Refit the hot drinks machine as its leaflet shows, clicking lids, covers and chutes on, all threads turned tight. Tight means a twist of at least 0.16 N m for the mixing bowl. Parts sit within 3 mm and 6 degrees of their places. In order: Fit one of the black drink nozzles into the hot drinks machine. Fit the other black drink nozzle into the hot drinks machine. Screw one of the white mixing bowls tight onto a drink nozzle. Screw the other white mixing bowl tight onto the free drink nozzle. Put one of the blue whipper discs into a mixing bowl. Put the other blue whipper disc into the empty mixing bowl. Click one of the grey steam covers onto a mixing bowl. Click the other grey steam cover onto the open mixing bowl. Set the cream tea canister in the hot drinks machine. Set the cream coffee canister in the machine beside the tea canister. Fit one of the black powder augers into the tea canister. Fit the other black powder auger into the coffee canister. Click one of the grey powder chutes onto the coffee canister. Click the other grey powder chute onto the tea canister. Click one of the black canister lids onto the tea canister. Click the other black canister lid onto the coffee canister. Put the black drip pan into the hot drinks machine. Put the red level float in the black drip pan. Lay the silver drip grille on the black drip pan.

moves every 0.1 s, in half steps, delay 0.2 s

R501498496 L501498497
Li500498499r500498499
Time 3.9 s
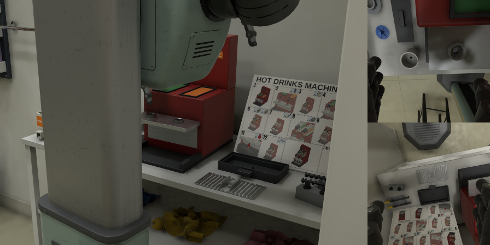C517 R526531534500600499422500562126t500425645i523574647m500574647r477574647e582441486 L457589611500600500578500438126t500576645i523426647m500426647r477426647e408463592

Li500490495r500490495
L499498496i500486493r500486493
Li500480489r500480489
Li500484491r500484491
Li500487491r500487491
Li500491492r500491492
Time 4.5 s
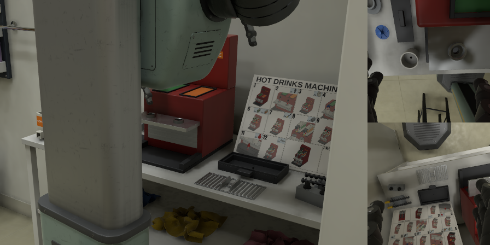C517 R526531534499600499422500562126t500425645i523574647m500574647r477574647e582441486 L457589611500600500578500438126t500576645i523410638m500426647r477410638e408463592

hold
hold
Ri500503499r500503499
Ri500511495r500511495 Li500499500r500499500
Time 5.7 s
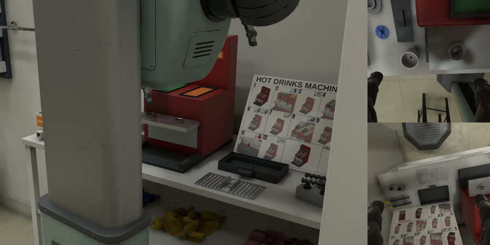C517 R526531534499600499422500562126t500424645i523600632m500574647r477600632e582441486 L457589611500600500578500438126t500575645i523398629m500426647r477398629e408463592

Rt500507500m500493500 Lt500493500m500508500
Rt500510500m500490500 Lt500490500m500510500
Rt500511500m500490500 Lt500489500m500510500
Rt500510500m500489500 Lt500490500m500510500
Rt500508500m500489500 Lt500492500m500511500
Rt500506499m500489499 Lt500494500m500511500
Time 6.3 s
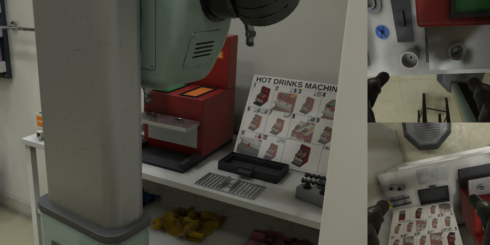C517 R526531534499600499422500562112t500434645i523599633m500563647r477599633e582441486 L457589611500600500578500438112t500566645i523398629m500436647r477398629e408463592

Rt500506499m500489499 Lt500495499m500511500
Rt500506500m500489500 L501496496t500494499m500511500
R500498494t500507500m500489500 L500494494t500493499m500511500
Rt500508500m500488500 Lt500492500m500512500
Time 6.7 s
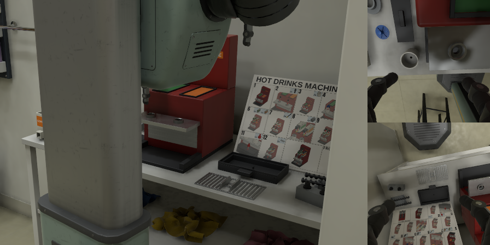C517 R526531534499600499422500562091t500442645i523599633m500550646r477599633e582441486 L457589611500600500578500438091t500558646i523398629m500449647r477398629e408463592

Rt500509500m500488500 Lt500491500m500512500
Rt500509500m500488500 L501498497500502500500t500491500m500505500
R501500497500502500500t500509500m500488500 Lt500491500m500505500
Rt500509500m500488500 Lt500491500 B500502500
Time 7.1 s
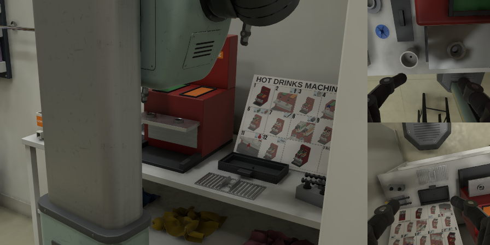C517 R526531533499600499422500562070t500450645i523599633m500537646r477599633e582441485 L457589611500600500578500438071t500551645i523398629m500462647r477398629e407463592

Rt500509500m500494500 Lt500491500 B500508501
R499498496t500510500m500495500 Lt500499500m500503500 B499518501
Rt500511500m500496500 Lt500489498i500502501m500519495r500502501 B498528502
Rt500512499 Lt500498500i500500499m500500499r500500499 B497538503
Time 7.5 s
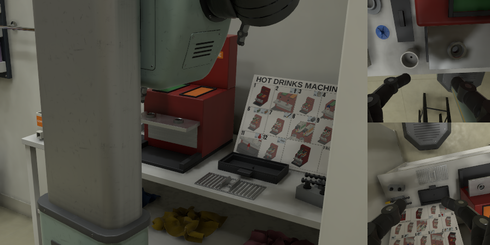C517 R525531534499600500422500563047t500460645i523599633m500524647r477599633e579441488 L456588612499600500578500437056t500540645i523398629m500466647r477398629e404463594

Rt500512499 Lt500495500i500499499m500497500r500499499 B497546504
Rt500507498i500503497m500490497r500503497 B497552503
Rt500501500i500504496m500499500r500504496 B496555504
Rt500501500m500501500 B496558504
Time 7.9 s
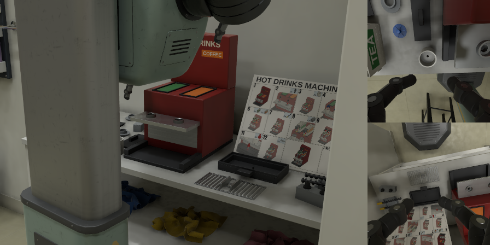C517 R509531545499600499422500562031t500472645i523599633m500521646r477599633e563441500 L439589622500600500579500438048t500536645i523398629m500470646r477398629e387463604

Rt500502501m500503501 B496557504
Rt500512497i500502498m500484494r500502498 B496555504
Rt500500501i500504496m500502500r500504496 B497551504
Rt500501500m500504501 B497546503
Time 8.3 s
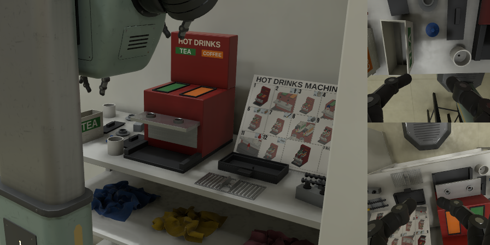C517 R489531558500600499421500561028t500474645i523598633m500519646r477598633e546441512 L419589634500600499579500439049t500534645i523397629m500468646r477397629e370463614

Rt500498501i500504496r500504496 B498538503
B498530502
L503496495 B499520502
B499509501
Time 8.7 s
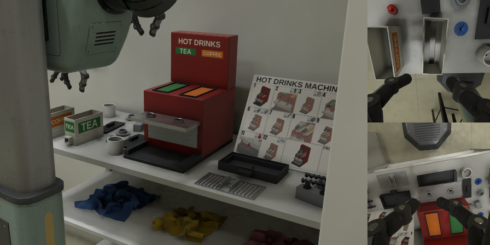C517 R470531571500600499420500560025t500477645i523597634m500520646r477597634e527441525 L399589647500600499580500440049t500534645i523397629m500468646r477397629e349463626

hold
Ri500504497r500504497
hold
hold
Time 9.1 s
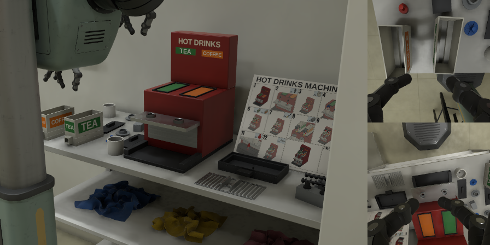C517 R467531573500600499420500560026t500477645i523597634m500521646r477597634e525441527 L395589648500600499580500440049t500534645i523397629m500468646r477397629e347463627

Ri500504496r500504496
Ri500504497r500504497
hold
hold
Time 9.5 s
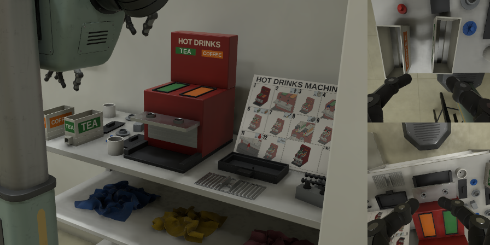C517 R467531573500600499420500560026t500477645i523600632m500521646r477600632e525441527 L395589648500600499580500440049t500534645i523397629m500468646r477397629e347463627

hold
hold
E488496
E464487
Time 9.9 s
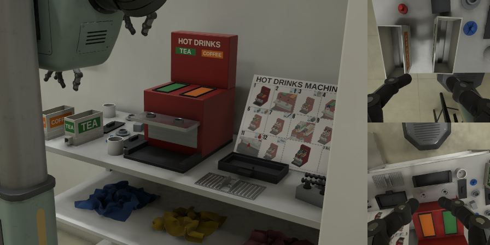C517 R467531573500600499420500560026t500477645i523602629m500521646r477602629e525441527 L396589648500600499580500440049t500534645i523397629m500468646r477397629e347463627

E438478
E426473
E437477
hold
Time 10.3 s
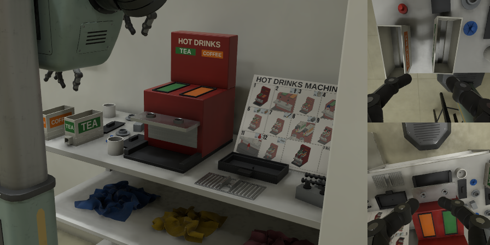C517 R467531573500600499420500560026t500477645i523603629m500521646r477603629e525441527 L395589648500600499580500440049t500534645i523397629m500468646r477397629e347463627

hold
hold
hold
hold
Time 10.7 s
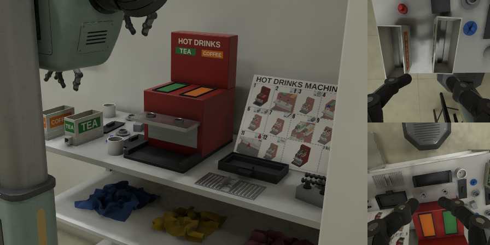C517 R467531573500600499420500560026t500477645i523603629m500521646r477603629e525441527 L396589648500600499580500440049t500534645i523397629m500468646r477397629e347463627

hold
hold
R526516485500510500500
R556536475499522498500e538520477
R580550467498532497500e541512459
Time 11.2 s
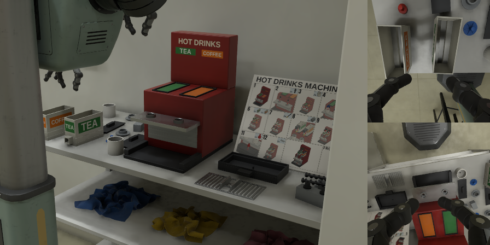C517 R467531573500600499421500561026t500477645i523603629m500521646r477603629e526442526 L395589648500600499580500440049t500534645i523397629m500468646r477397629e347463627

R594556462499536496500e547516452
R596560458499538496500e556534455
R594562459499538496500e557544457
R595560461499538496500e552546453
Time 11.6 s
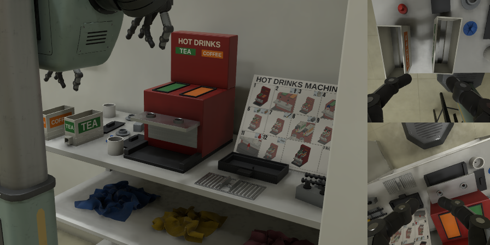C517 R483541567501600498435502576026t500477645i523603629m500521646r477603629e534445519 L396589648500600499580500440049t500534645i523397629m500468646r477397629e347463627

R595560460499538496500e550548450
R595560460499538496500e546550448
R595560461501538494500e540550447
R595560461501538494500e536550448
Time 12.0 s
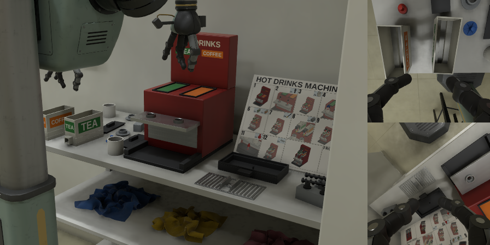C517 R507557557503600496463505593026t500477645i523603629m500521646r477603629e549458505 L396589648500600499580500440049t500534645i523397629m500468646r477397629e347463627

R597560462501538494500e530548447
R597562462501536494500e524548449
R598562461501538494500e521554452
R595560460501538494500e518554454
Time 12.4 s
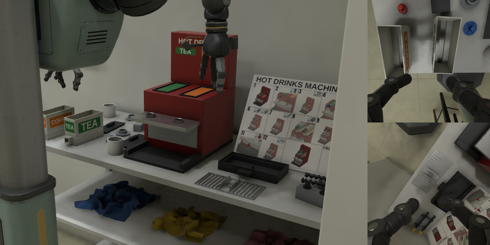C517 R528571549505600494492506599026t500477645i523603629m500521646r477603629e556469493 L396589648500600499580500440049t500534645i523397629m500468646r477397629e347463627

R595560461500536493500e515548456
R597562462500538493500
R595560463502538493500
R596560465502538493500e507550467
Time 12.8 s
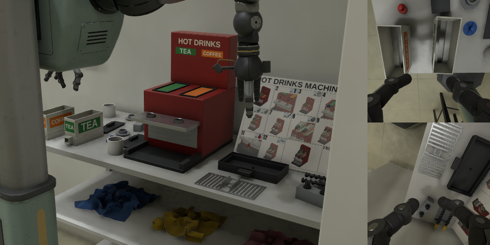C517 R550585540507599491521507598026t500477645i523603629m500521646r477603629e559480483 L396589648500600499580500440049t500534645i523397629m500468646r477397629e347463627

R595560463502538493500e506556475
R595560463502536493500e504556479
R595560463503536490500e502548493
R595562463503536490500e503548498
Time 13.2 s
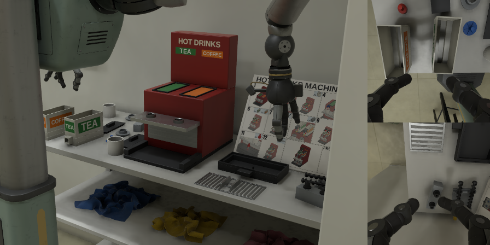C517 R571598532509599489548505587026t500477645i523603629m500521646r477603629e561491476 L396589648500600499580500440049t500534645i523397629m500468646r477397629e347463627

R586558468502534493500e499540508
R558556474502524496500e500532513
R529546488502510496500
R509526496
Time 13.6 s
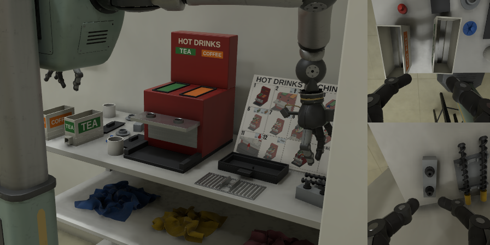C517 R591612524511599487570501572026t500477645i523603629m500521646r477603629e561500477 L396589648500600500580500440049t500534645i523397629m500468646r477397629e347463627

R500506500
hold
hold
hold
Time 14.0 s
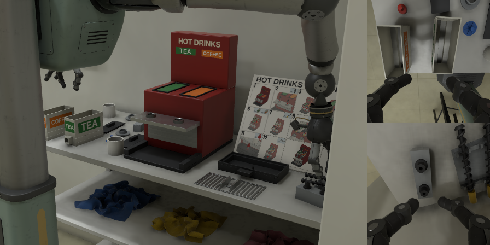C517 R594618523512598487571500570026t500477645i523603629m500521646r477603629e561502478 L396589648500600499580500440049t500534645i523397629m500468646r477397629e347463627

hold
R498498501
R495498504
hold
hold
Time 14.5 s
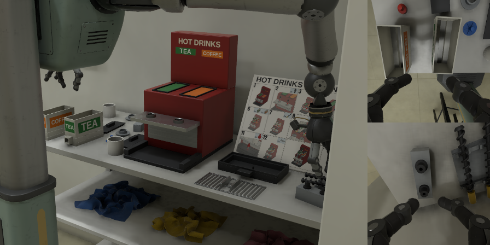C517 R593617523512598488571500570026t500477645i523603629m500521646r477603629e561502478 L396589648500600499580500440049t500534645i523397629m500468646r477397629e347463627

hold
R502520486
R505542476498500501500
R504546479
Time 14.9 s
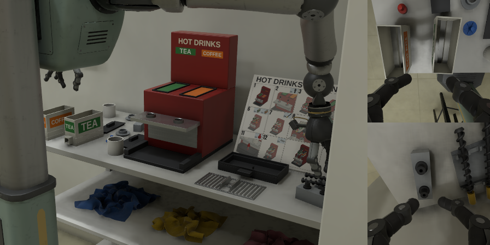C517 R593618524512598488571500571026t500477645i523603629m500521646r477603629e561502478 L396589648500600499580500440049t500534645i523397629m500468646r477397629e347463627

R503540490
R501524494
hold
hold
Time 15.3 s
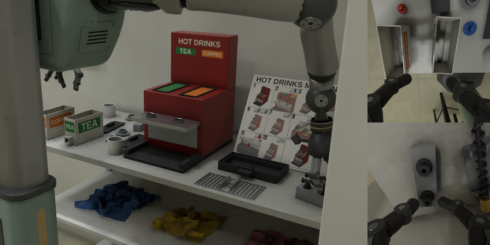C517 R594628520511598487571501571026t500477645i523603629m500521646r477603629e561507480 L396589648500600499580500440049t500534645i523397629m500468646r477397629e347463627

Rt500501500m500499500
Rt500504500m500496500
Rt500508500
Rt500507500m500496500
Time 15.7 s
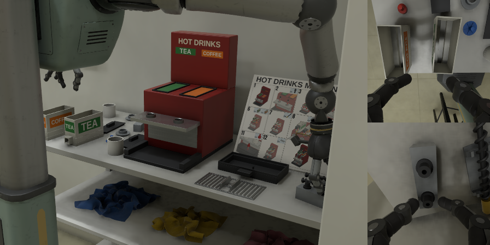C517 R594628520512598487571501571025t500478645i523603629m500520646r477603629e561507480 L396589648500600499580500440049t500534645i523397629m500468646r477397629e347463627

Rt500504500m500496500
R497498500t500504500m500496500
Rt500503500m500496500
Rt500502500m500497499
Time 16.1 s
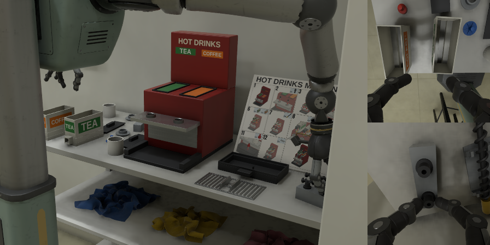C517 R594628520512598487571501571014t500484645i523603629m500515646r477603629e561507480 L396589648500600499580500440049t500534645i523397629m500468646r477397629e347463627

Rt500507497i500496504m500489495r500496504
Rt500512495i500494505m500481491r500494505
Rt500514494i500494505m500480491r500494505
Rt500514494i500494505m500480491r500494505
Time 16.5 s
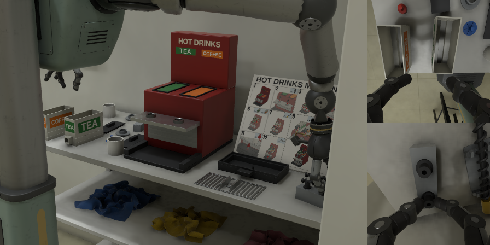C517 R594628520512598487571501571010t500485644i523600631m500513645r477600631e561507480 L396589648500600499580500440049t500534645i523397629m500468646r477397629e347463627

Ri500494505r500494505
Ri500494505r500494505
Ri500493505r500493505
Rt500511495m500484493
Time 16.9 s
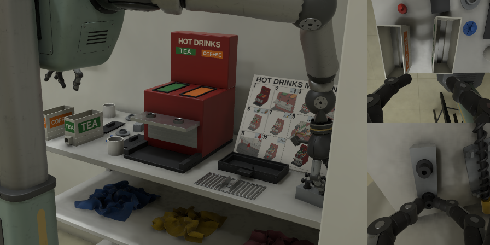C517 R594628520512598487571501571009t500486644i523595636m500513645r477595636e561507480 L396589648500600499580500440049t500534645i523397629m500468646r477397629e347463627

Rt500507498m500490497
Rt500505498i500498501m500492498r500498501
Ri500498501r500498501
Ri500498501m500491497r500498501
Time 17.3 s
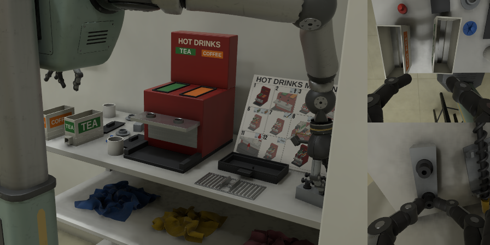C517 R594628520512598487571501571010t500486644i523589640m500513646r477589640e561507480 L396589648500600499580500440049t500534645i523397629m500468646r477397629e347463627

Ri500497502r500497502
hold
hold
hold
hold
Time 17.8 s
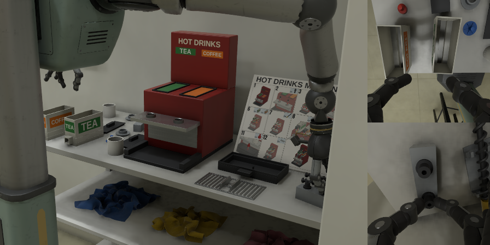C517 R594628520512598487571501571010t500486644i523585642m500514646r477585642e561507480 L396589648500600499580500440049t500534645i523397629m500468646r477397629e347463627

Ri500501499r500501499
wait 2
R499498498500502500500t500503499i500500501m500495498r500500501
Rt500501500m500499500
Rt500499500m500501500
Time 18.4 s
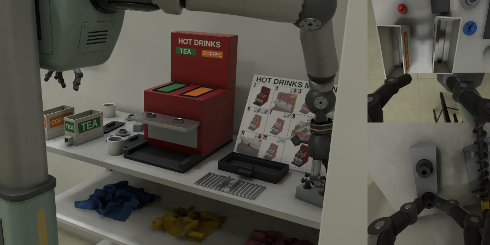C517 R594628520512598487571501570010t500486644i523586642m500514646r477586642e561507480 L396589648500600499580500440049t500534645i523397629m500468646r477397629e347463627

Rt500499500
Rt500499500m500501500
Rt500498500m500501500
Rt500495500i500501499m500505500r500501499
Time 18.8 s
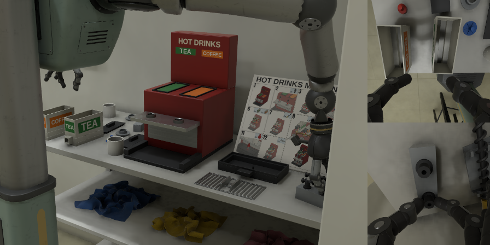C517 R594628520511598487572501570014t500484645i523585642m500516647r477585642e561507480 L396589648500600499580500440049t500534645i523397629m500468646r477397629e347463627

Rt500493500i500509494m500505500r500509494
Rt500495500i500510493r500510493
Ri500511492r500511492
Ri500510492r500510492
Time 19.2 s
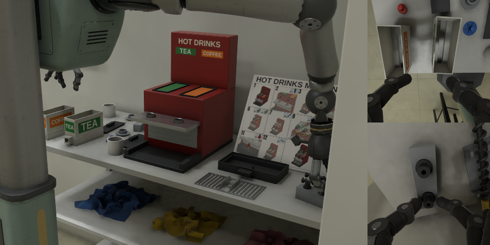C517 R594628520511598487572501570022t500480645i523588640m500519647r477588640e561507480 L396589648500600499580500440049t500534645i523397629m500468646r477397629e347463627

Rt500499500i500509493r500509493
R497494500
R497474502
R494450505i500501499r500501499
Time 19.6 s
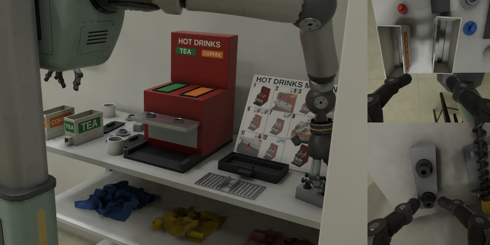C517 R594628520511598487571501570025t500478645i523601631m500521647r477601631e561507480 L396589648500600499580500440049t500534645i523397629m500468646r477397629e347463627

R490434507
R492434506
R496474501
R500514497500500500500i500502498r500502498
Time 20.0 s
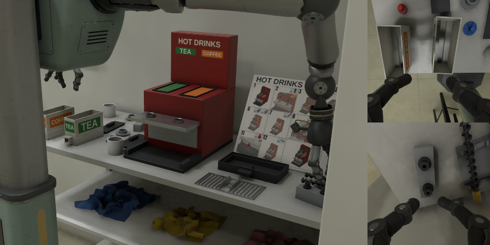C517 R593617521512598487572501570025t500478645i523601630m500521647r477601630e561503476 L396589648500600499580500440049t500534645i523397629m500468646r477397629e347463627

R500522497
hold
hold
hold
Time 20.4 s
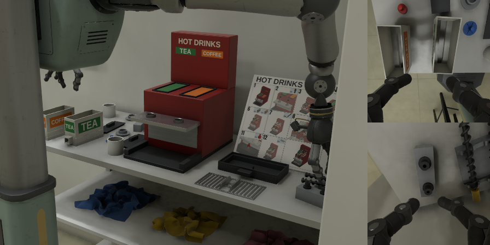C517 R593618521512598487572501570025t500478645i523601631m500521647r477601631e561503476 L396589648500600499580500440049t500534645i523397629m500468646r477397629e347463627

hold
R499498498
R500510497
R504528495500498500500
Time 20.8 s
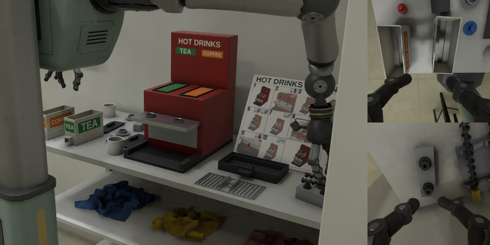C517 R593618521512598487571501570025t500478645i523601631m500521647r477601631e561503476 L396589648500600500580500440049t500534645i523397629m500468646r477397629e347463627

R505540494500496500500
R504542495500496500500
R501532494502496499500
R500514497502498499500
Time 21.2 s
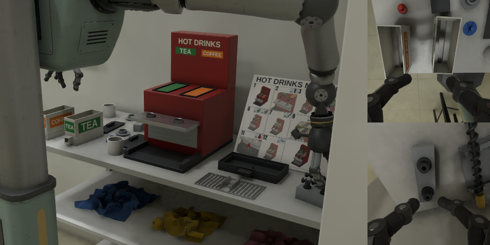C517 R594626520512598487570501571025t500478645i523601631m500521647r477601631e561507478 L396589648500600499580500440049t500534645i523397629m500468646r477397629e347463627

hold
hold
Rt500503500i500502498m500496500r500502498
R499498498t500505500m500495500
Rm500495500
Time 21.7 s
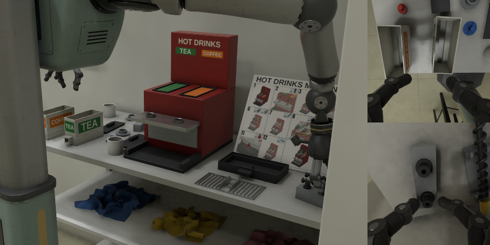C517 R595628520512598488569501572025t500478645i523601631m500521647r477601631e561508479 L396589648500600500580500440049t500534645i523397629m500468646r477397629e347463627

Rt500505500m500494500
Rt500505500m500495500
Rt500505500
Rt500504499i500502498m500494498r500502498
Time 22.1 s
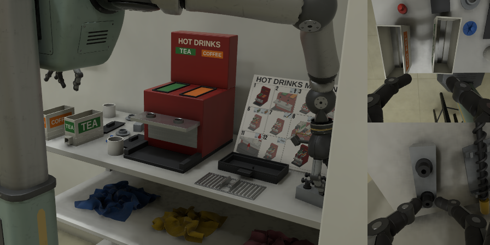C517 R595628520512598488569501572016t500482645i523600631m500516647r477600631e561508479 L396589648500600499580500440049t500534645i523397629m500468646r477397629e347463627

Rt500508496i500499501m500486493r500499501
Rt500512494i500496503m500478489r500496503
Ri500493505m500481491r500493505
Rt500512495i500493505m500481491r500493505
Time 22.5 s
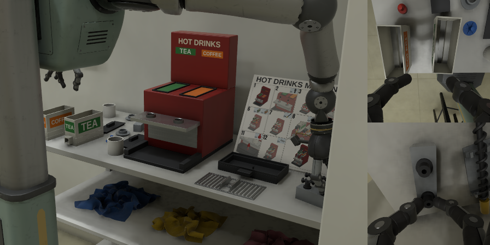C517 R595628520512598488569501572010t500485645i523600632m500513647r477600632e561508478 L396589648500600499580500440049t500534645i523397629m500468646r477397629e347463627

Rt500512495i500493505m500480491r500493505
Ri500493504r500493504
Ri500493504r500493504
Ri500493504r500493504
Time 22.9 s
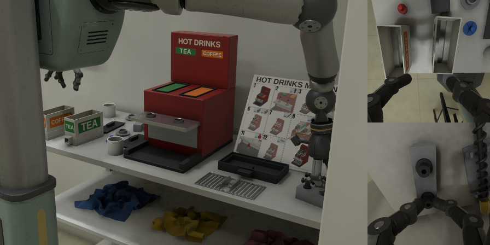C517 R595628520512598488569501572008t500485644i523592637m500512646r477592637e561508478 L396589648500600499580500440049t500534645i523397629m500468646r477397629e347463627

Ri500493504m500480490r500493504
Ri500493504r500493504
R499486498
R499464498
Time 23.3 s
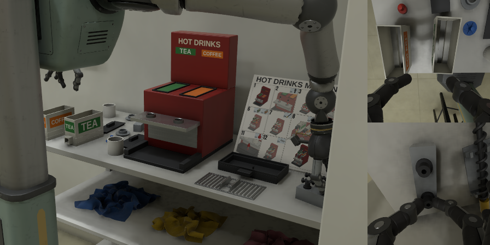C517 R595628520512598488569501572008t500485644i523584642m500511646r477584642e561508478 L396589648500600499580500440049t500534645i523397629m500468646r477397629e347463627

R492448499e501472484
R482446496
R456454495500498500500
R420468493500496500500
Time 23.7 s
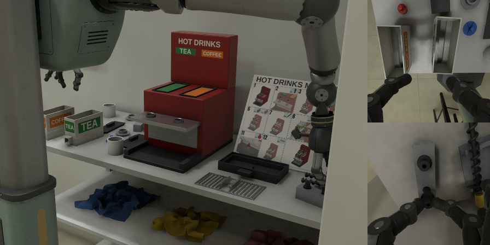C517 R594621520512599488569500572008t500485644i523579645m500511646r477579645e561504476 L396589648500600499580500440049t500534645i523397629m500468646r477397629e347463627

R394478492498496501500
R381484492500494503500
R377486493500494503500
R377486490498494501500e500498500
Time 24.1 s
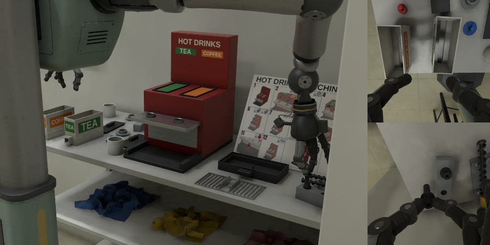C517 R579614519512599488568500574008t500485644i523579645m500511646r477579645e560501468 L396589648500600499580500440049t500534645i523397629m500468646r477397629e347463627

R377486493500492500500e504494512
R376484498501492502500
R380480510500486503500
R382478526498476504500
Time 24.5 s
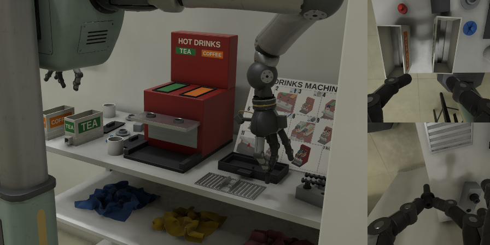C517 R552611518513599489563500577008t500485644i523579645m500511646r477579645e559501466 L396589648500600499580500440049t500534645i523397629m500468646r477397629e347463627

R392474546500468503500
R401470565501460504500e503482633
R411468575501456504500e489462648
R415464579501452504500e471448654
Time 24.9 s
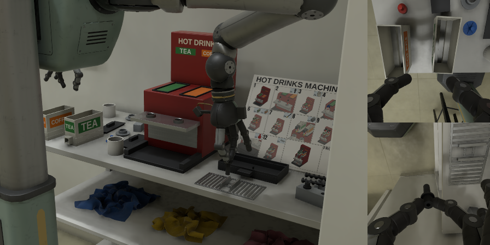C517 R527606524513599492549501587008t500485644i523579645m500511646r477579645e561502483 L396589648500600500580500440049t500534645i523397629m500468646r477397629e347463627

R416464578500452503500e460452640
R417464583501452502500e452464626
R419468581502452503500e440458613
R417466583501450502500e429446609
